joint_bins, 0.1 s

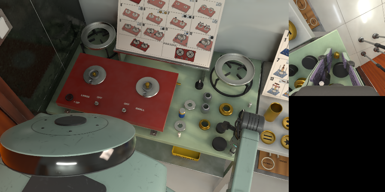R joints 107 92 -85 112 -87 94 -66, 515 -355 785, 0 0 -100, -95 31 0, 30. Torso joints 570. Base. Camera 32 -237 1918, 43 24 -87, 41 -91 -5

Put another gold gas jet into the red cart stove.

128 128 128 128 128 128 128 63 128 128 128 128
